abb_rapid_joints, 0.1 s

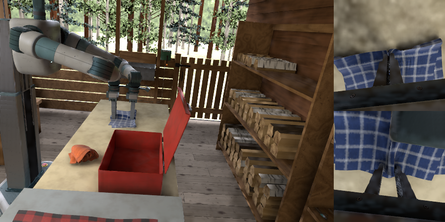R joints 80 21 -107 112 -108 75 -87, 487 -36 814, 2 0 -100, 5 -100 0, 29. L joints 66 9 -82 82 -113 91 74, 600 -36 814, -2 0 -100, 5 -100 0, 3. Torso joints 737. Base. Camera 721 -1489 1386, 6 94 -33, 100 -3 9
T_ROB_R: MoveAbsJ [79.9,20.5,-106.8,111.8,-108.2,74.9,-87.4], vmax, fine, tool0;
T_ROB_R: g_MoveTo 29.4;
T_ROB_L: MoveAbsJ [66.4,9.0,-82.0,81.9,-112.6,90.5,74.0], vmax, fine, tool0;
T_ROB_L: g_MoveTo 3.2;
Set_torso [736.8];
Set_base [0.0,0.0,0.0];

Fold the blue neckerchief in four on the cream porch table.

T_ROB_R: MoveAbsJ [79.7,20.5,-107.0,111.5,-108.3,74.8,-87.7], vmax, fine, tool0;
T_ROB_R: g_MoveTo 41.4;
T_ROB_L: MoveAbsJ [66.3,9.0,-82.1,81.5,-112.5,90.4,73.8], vmax, fine, tool0;
T_ROB_L: g_MoveTo 5.0;
Set_base [-0.1,0.0,0.0];
